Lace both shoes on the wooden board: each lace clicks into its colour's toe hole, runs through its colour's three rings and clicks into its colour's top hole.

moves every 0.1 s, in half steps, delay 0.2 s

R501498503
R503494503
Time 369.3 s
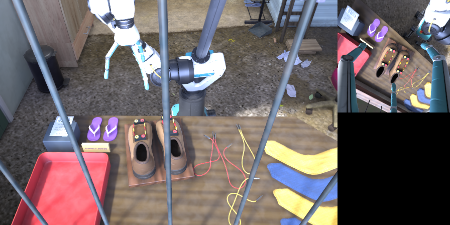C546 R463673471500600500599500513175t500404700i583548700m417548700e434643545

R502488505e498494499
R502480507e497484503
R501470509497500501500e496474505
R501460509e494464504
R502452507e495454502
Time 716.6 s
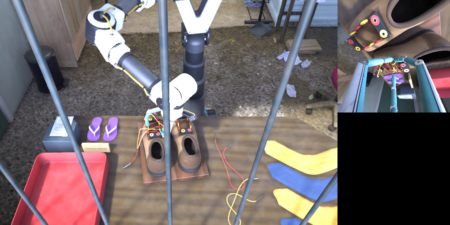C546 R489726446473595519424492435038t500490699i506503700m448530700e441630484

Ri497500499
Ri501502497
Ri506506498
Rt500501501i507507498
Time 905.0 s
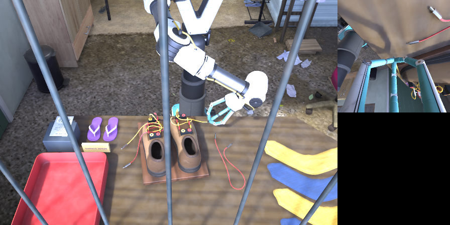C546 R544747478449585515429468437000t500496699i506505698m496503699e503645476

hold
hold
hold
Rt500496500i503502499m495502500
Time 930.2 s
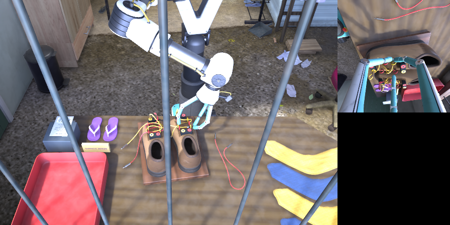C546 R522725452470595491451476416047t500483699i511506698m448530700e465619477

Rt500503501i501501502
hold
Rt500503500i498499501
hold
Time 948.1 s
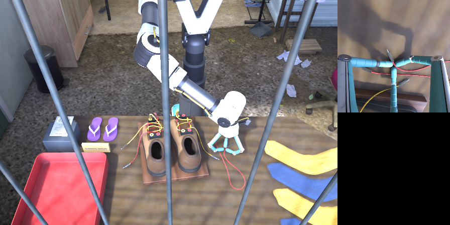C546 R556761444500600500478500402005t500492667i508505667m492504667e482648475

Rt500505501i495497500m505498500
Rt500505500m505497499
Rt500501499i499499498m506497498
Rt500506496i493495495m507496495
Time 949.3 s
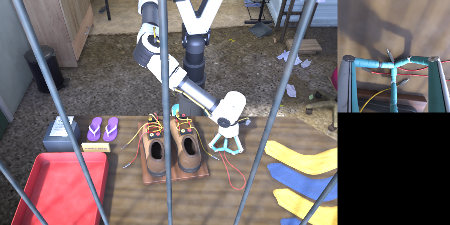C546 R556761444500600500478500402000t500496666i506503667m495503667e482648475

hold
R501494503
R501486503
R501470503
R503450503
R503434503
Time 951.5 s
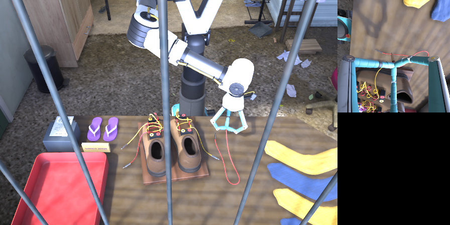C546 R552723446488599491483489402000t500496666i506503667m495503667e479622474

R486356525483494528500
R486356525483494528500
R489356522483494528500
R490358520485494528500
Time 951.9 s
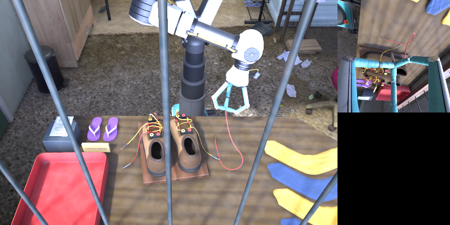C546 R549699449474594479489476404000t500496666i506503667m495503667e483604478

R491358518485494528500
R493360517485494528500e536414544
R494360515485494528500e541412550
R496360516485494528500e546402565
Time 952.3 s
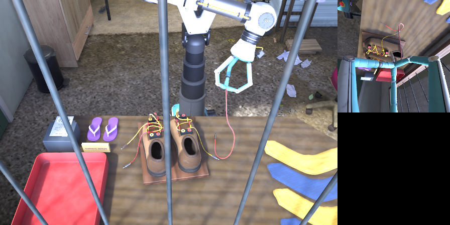C546 R546675451461587470497466406000t500496666i506503667m495503667e488590484

R496360516485494528500e549396579
R496362516485494527500e544398586
R497368514486492518500e518416576
R496374511487490506500e491432563
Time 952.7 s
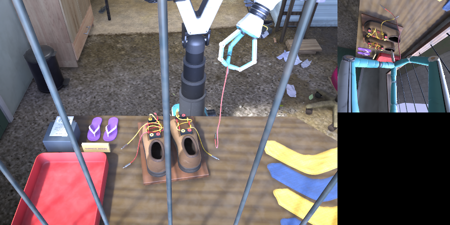C546 R544651453450577461507458410000t500496666i506503667m495503667e496573497

R495382507490490498500e474436563
R498390506492490493500e469442559
R509412505495490492500e482458547
R523436507
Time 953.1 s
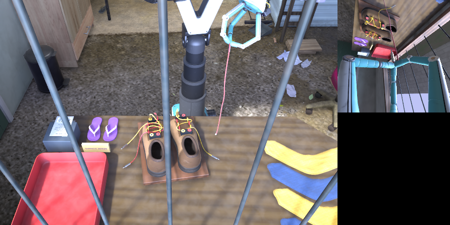C546 R543631453451574453512452413000t500496666i506503667m495503667e493561508

R538466506497496497500
R550484504
R555494506498498499500
R557496507
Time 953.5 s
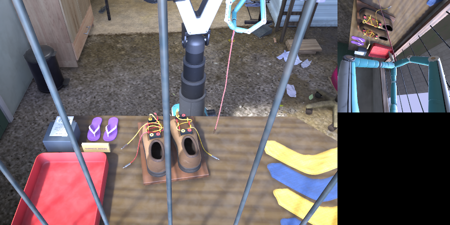C546 R548623454455574450514451414000t500496666i506504668m496502667e495558512

R555498508499498497500
R555500508
R555498508
R555498508498498499500
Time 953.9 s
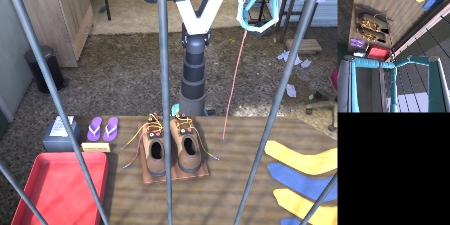C546 R557623454456574450514450414000t500496666i506504668m496502667e503560512

R555498508
R555498508
R555498508
R555498506
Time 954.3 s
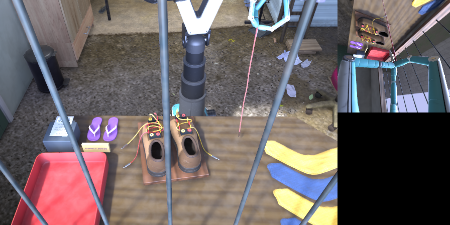C546 R566623455456574449514450415000t500496666i506504668m496502667e511562512

R549500506498498499500
R540500507
R526498506
hold
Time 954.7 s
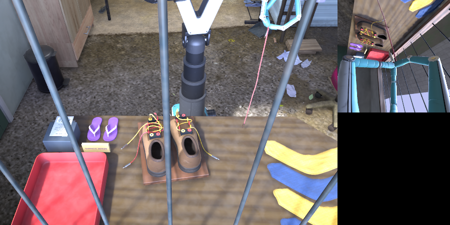C546 R574623456457574448515449415000t500496666i506504668m496502667e518564513

hold
hold
hold
hold
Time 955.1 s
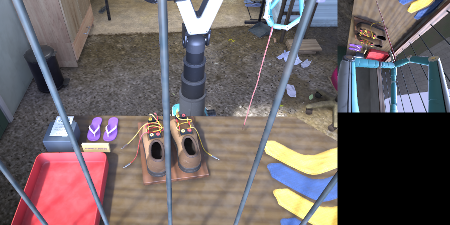C546 R576623456457574448515449415000t500496666i506504668m496502667e520565514

hold
hold
hold
hold
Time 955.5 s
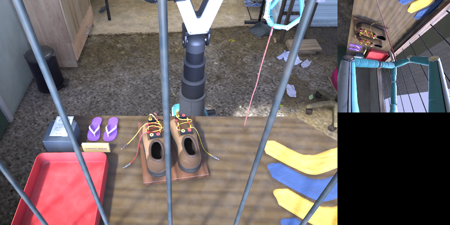C546 R576623456457574448515449415000t500496666i506504668m496502667e520565514

hold
hold
hold
R501510503499502502500e508502501
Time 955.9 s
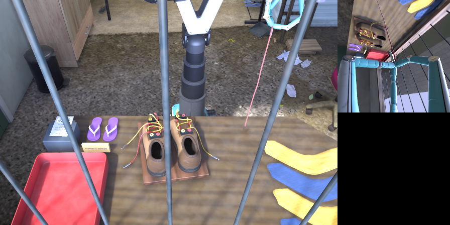C546 R576623456457574448515449415000t500496666i506504668m496502667e519565514

R502526501
R500548500501502503500
R494564500501502503500
R482574502501502503500
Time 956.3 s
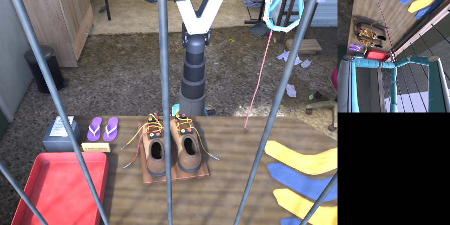C546 R576626456456574448514449415000t500496666i506504668m496502667e521565513

R470576506501502503500
R458576509501502503500
R450580513501504503500
R440584515e467508474
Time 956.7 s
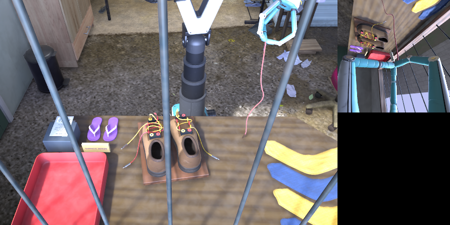C546 R571639456454573449514450415000t500496666i506504668m496502667e518568509

R434586515501504503500e463508475
R424590518503504503500e459510473
R422594519e458514469
R420600518503502503500e461520468
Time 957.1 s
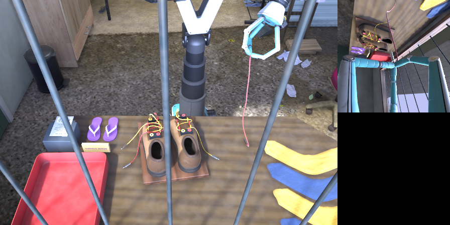C546 R560654458452572451513450414000t500496666i506504668m496502667e512569505

R424602518503502503500e470524467
R427610517501504503500
R431614516501504503500
R431618518501504503500
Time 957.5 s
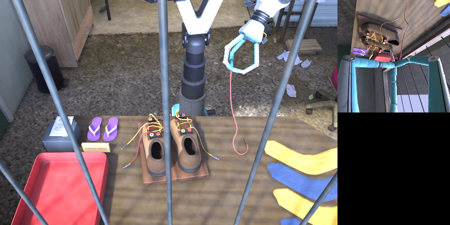C546 R547671460450572452513452413000t500496666i506504668m496502667e507572500

R428616519
R426614520503502503500e492546465
R422610523503502503500
R420606525503504503500e481564456
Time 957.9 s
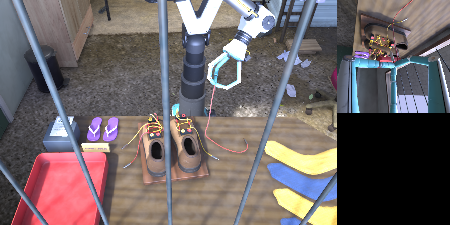C546 R534691463448572453512452413000t500496666i506504668m496502667e505580493

R420602525501504503500e465578448
R423592522501504503500e450592442
R430578520e449586450
R439564519501502503500e449576459
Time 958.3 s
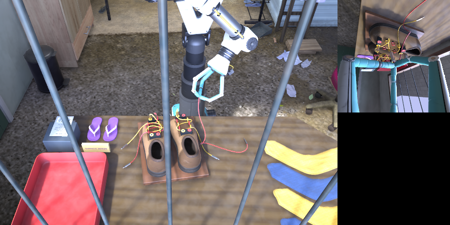C546 R521709466446571455512453412000t500496666i506504668m496502667e501592485

R448552518501502503500e450566468
R458540514501502503500e466554478
R468530511501502503500
R480516507
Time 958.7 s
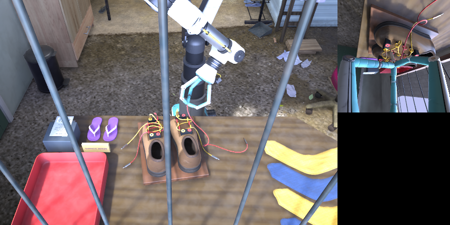C546 R511719469445571456511454412000t500496666i506504668m496502667e493603479

hold
hold
hold
hold
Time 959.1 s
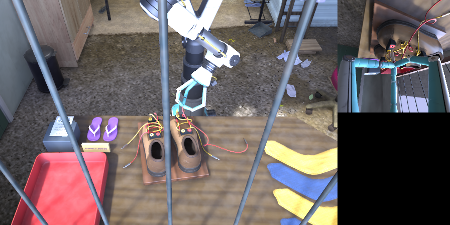C546 R508721469444571457511455412000t500496666i506504668m496502667e492605478

hold
R501502496e491512496
R501506492e483522493
R501512492e482532491
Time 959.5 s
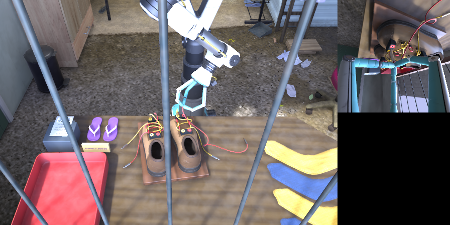C546 R508721469444571457511455412000t500496666i506504668m496502667e492605478

R501514492e482532491
R501514498e486528492
R502514501e498522495
R502512505
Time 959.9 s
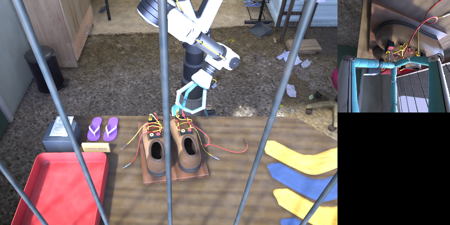C546 R508724468444571457511455412000t500496666i506504668m496502667e489610477

R504510506
hold
R503504503
hold
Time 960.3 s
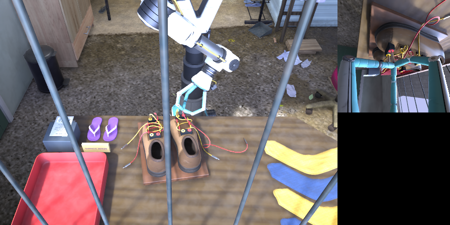C546 R508726468444571457511455412000t500496666i506504668m496502667e490612476

hold
hold
R500504504
R500508506
R500514506
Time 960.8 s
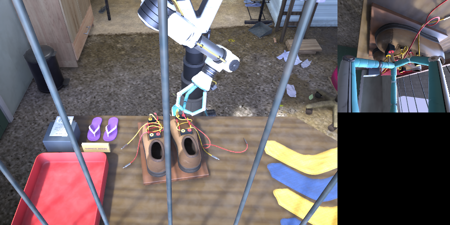C546 R508726468444571457511455412000t500496666i506504668m496502667e490612476

R500518504
R500520504
R501518503
R501516503
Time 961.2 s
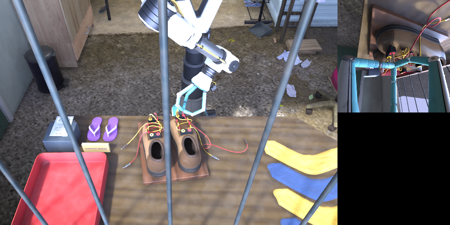C546 R508728469444571457511455412000t500497666i506504667m496503667e490614476

Rm523486483
Ri475484482
R502514501499500502500
hold
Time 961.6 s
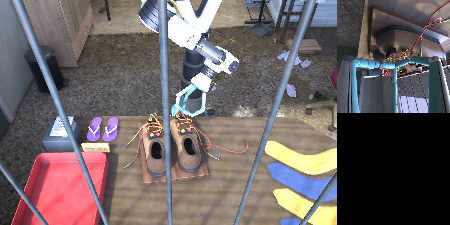C546 R508728469444571457510454412000t500498665i507505667m496504666e490614476

hold
R502508501
R502500501
R501494503
R501488503
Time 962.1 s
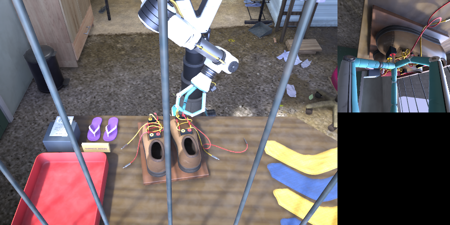C546 R508728469444571457510454412000t500498665i507505667m496504666e490614476

hold
Rt500517489i476486484m522487485
Rt500516489i477486484m521488485
Rm521487485
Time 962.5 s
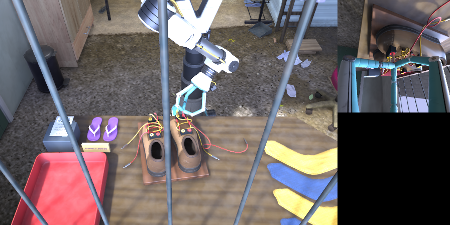C546 R508727469444571457511454412000t500497666i507504667m496503667e490613476

Rt500517488m521487484
Ri476486483m522487484
Rt500515489i479487485m519488486
Rt500504495i489493492m508495493
Rt500492500i502501498m495502499
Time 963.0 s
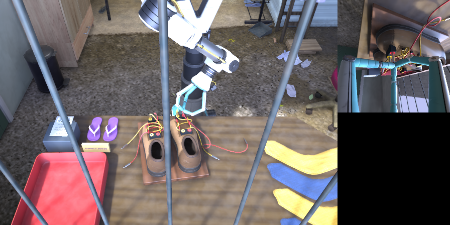C546 R508727469444570457511454412000t500497666i507504668m496503667e490613476

Rt500488502i507504500m491506501
Rt500488503i508506501m490507502
Rt500494502i506504502
Rt500499500m498501500
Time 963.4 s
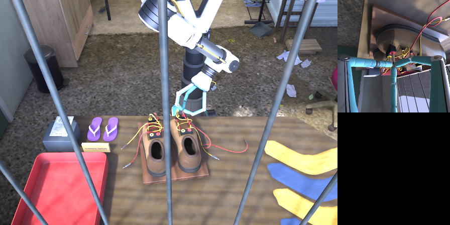C546 R508727469444570457511454412016t500485668i512507667m488507667e490613476

hold
Ri499499500
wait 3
R505492504
R508484507
R515474512
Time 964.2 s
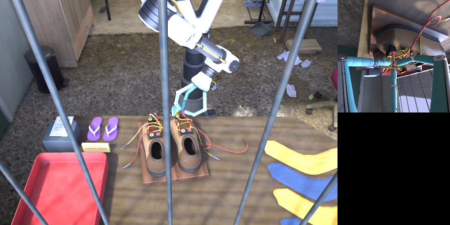C546 R508727469444570457511454412020t500483668i513508668m486508667e490613476

R521464517
R526450521
R532432523
R533418526
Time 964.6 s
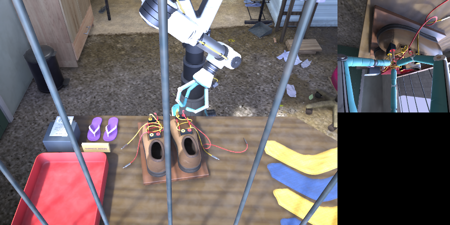C546 R511722471444570457511454412020t500483668i513508668m486508667e492610477

R535406526
R531412525
R524430520
R516454515
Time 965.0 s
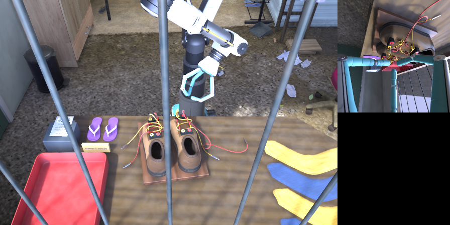C546 R516708475444571456511454412020t500483668i513508668m486508667e492601480

hold
hold
hold
hold
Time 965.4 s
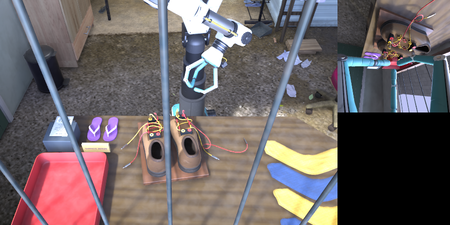C546 R518702477444570457511454412020t500483668i513508668m486508667e493598481

R514496497505498498500
R528492489510494495500
R552486477523486492500
R573480466530478488500
R592476456538472485500
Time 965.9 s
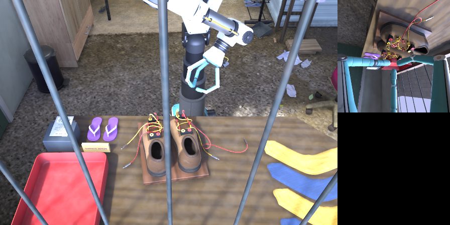C546 R522702475447574459513459410020t500483668i513508668m486508667e491598481

R602476452541468482500
R608480449540464479500
R608484448539462477500
R608496449537460476500
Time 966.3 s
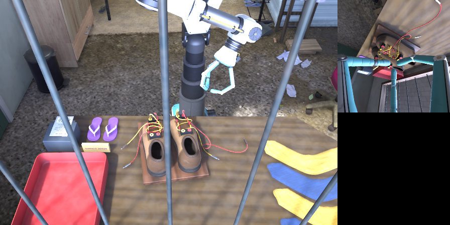C546 R538699468460587470526479406020t500483668i513508668m486508667e487599480

R608508449536460473500
R606520449534460473500
R606528449532460472500
R601530451529460470500
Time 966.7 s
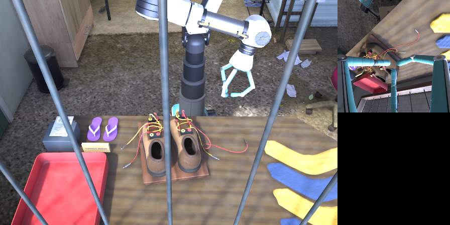C546 R558700460478596484545495411020t500483668i513508668m486508667e488608477

R594530457526462471500
R574524464518470477500
R552516477511478483500
R530508488
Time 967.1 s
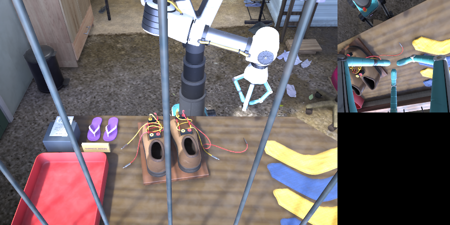C546 R574706453495600498562501422020t500484668i513508668m486508667e492620475

R514502497502494494500
hold
hold
hold
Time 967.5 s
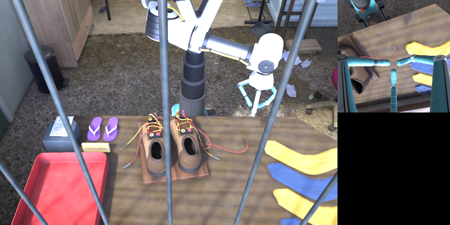C546 R578707452500600500567500425020t500484668i513508668m486508667e493623475

hold
Rt500497504i503502504m498501504
Rt500480519i517510519m484509519
Rt500451531i542524531m459524531
Rt500435524i552530525m449530525
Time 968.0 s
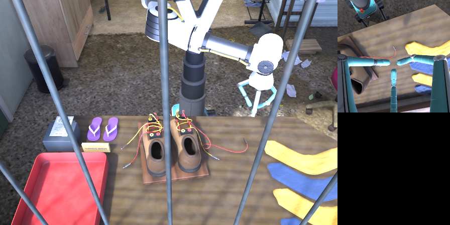C546 R578707452500600500567500425033t500476676i519511676m480511675e493623475

Rt500448510i543525511m457525511
Ri526515500m474515501
Rt500491499i513508499m486508499
Rm494503499
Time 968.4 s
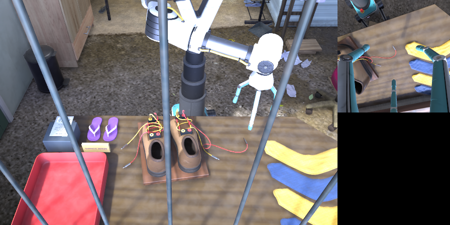C546 R578707452500600500567500425169t500407700i577545701m423545700e493623475

R501498503
Rt500504500i496497500m504497500
Rt500521505i481489506m520489506
Rt500524506i479488506m521488506
Rt500524505i479488505m521488505
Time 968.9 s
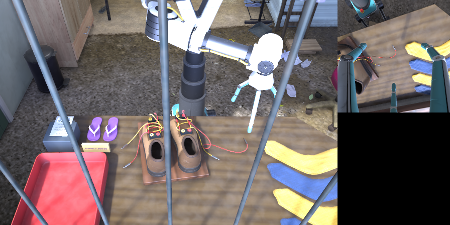C546 R578707452500600500567500425172t500408700i580546700m420546700e493623475

Rt500524503i479488503m521488503
Rt500524502i479488502m521488502
Rt500524500i479488500m521488500
Rt500521499i481489499m520488499
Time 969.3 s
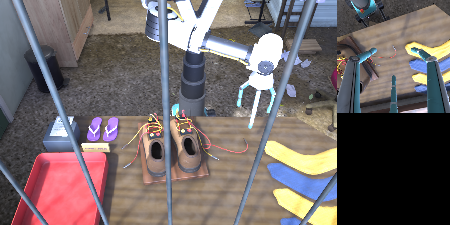C546 R578707452500600500567500425104t500443707i551530707m449529707e493623475

Rt500516498i485491498m515491498
Rt500512497i488493497m512493497
Rt500509497i492495497m508495497
Rt500508497i493496497m507496497
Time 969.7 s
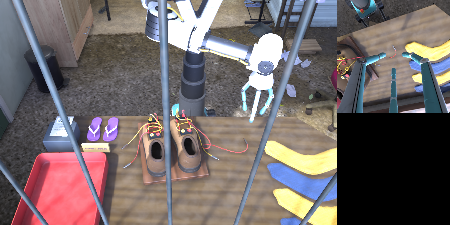C546 R578707452500600500567500425049t500469706i527516706m473515706e493623475

Rt500508496i494496496m506496496
Ri494497496m505497496
R501500503t500506498i494496498m506497498
R501512503i496498499
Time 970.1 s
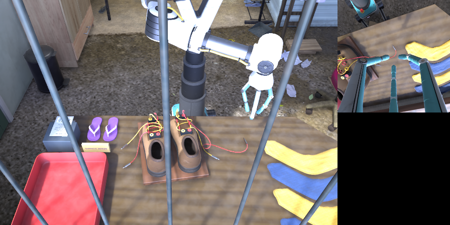C546 R578707452500600500567500425026t500481701i518510701m483510701e493623475

R501532503e503512497
R501564503
R501592503
R501610503
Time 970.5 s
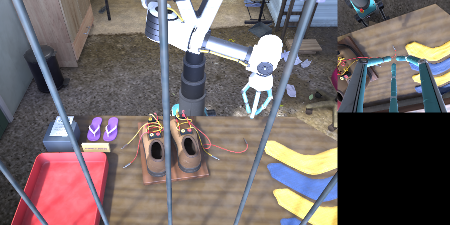C546 R578710452500600500567500425017t500485700i513508699m487507700e493624475

R501620503
R501620503
R501616503
R501594503
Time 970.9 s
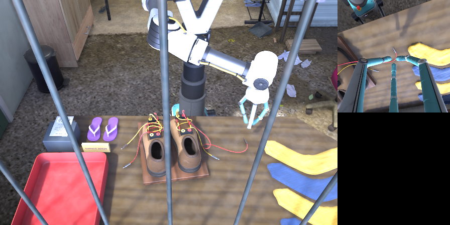C546 R578729452500600500567500425016t500485700i513508699m488507700e495635474

R501568503
R501538503
hold
hold
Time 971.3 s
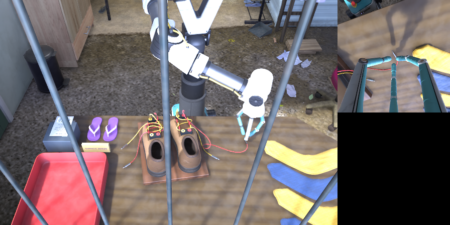C546 R578744452500600500567500425016t500485700i513508699m488507700e497643475

hold
hold
R502510505
R504520506500496500500
R504530506
